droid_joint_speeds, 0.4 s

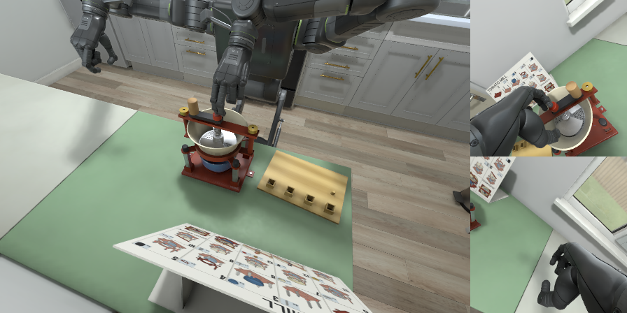R joints 122 89 -87 125 83 -82 38, 409 -374 234, 1 0 -100, 100 -1 1, 20, tips 17 23 106, 17 72 108, 6 44 74, -10 40 66, -22 39 59. L joints 135 25 -103 122 79 -78 99, 434 25 229, 5 -2 -100, -100 1 -5, 45, tips 15 -16 125, 24 -76 125, 6 -77 125, -10 -40 66, -22 -39 59. Torso joints 190. Base. Camera 866 191 562, -62 -19 -76, -32 95 3

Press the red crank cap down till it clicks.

[0.00, 0.01, 0.00, 0.01, 0.00, 0.00, 0.00, 0.79, 0.000, 0.000, 0.000, 0.000, 0.000, 0.000, 0.000, 0.000, 0.000, 0.000, 0.000, 0.000, 0.000, 0.000, 0.000, 0.07, 0.01, 0.09, -0.07, 0.13, -0.06, -0.10, 0.52, 0.000, 0.000, 0.000, 0.000, 0.000, 0.000, 0.000, 0.000, 0.000, 0.000, 0.000, 0.000, 0.000, 0.000, 0.000, 0.001, 0.000, 0.000, 0.000]
